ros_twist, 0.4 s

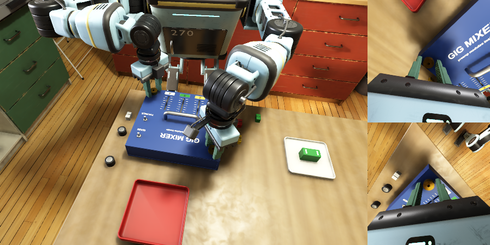R 436 -130 908, 0 2 -100, -77 64 1, 35. L 662 63 909, 0 0 -100, -90 -43 0, 35. Base. Camera 1013 -10 1420, -65 -2 -76, -5 100 2

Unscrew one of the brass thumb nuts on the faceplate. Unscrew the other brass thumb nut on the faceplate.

right_twist: {linear: {x: 0.000, y: -0.001, z: 0.000}, angular: {x: -0.01, y: 0.04, z: -2.06}}
right_gripper: {position: 0.035}
left_twist: {linear: {x: 0.001, y: -0.001, z: -0.001}, angular: {x: 0.00, y: 0.00, z: -2.08}}
left_gripper: {position: 0.035}
cmd_vel: {linear: {x: 0.000, y: 0.000}, angular: {z: 0.000}}
